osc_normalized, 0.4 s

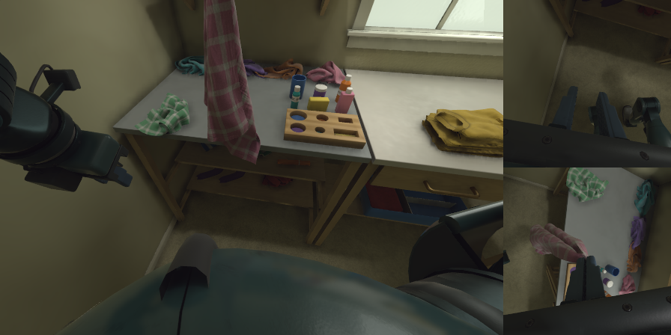R 503 -76 1299, 46 9 -88, 89 -1 46, 1. L 361 162 970, 34 0 -94, -33 -94 -12, 28. Base. Head -14 48. Camera 104 -18 1228, 65 -16 -75, -24 -97 0

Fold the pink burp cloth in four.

[-0.001, 0.003, 0.000, 0.000, 0.000, 0.000, 1.00, 0.000, 0.000, 0.000, 0.000, 0.000, 0.000, 0.50, -0.009, -0.021, -0.005, 0.000, 0.000]
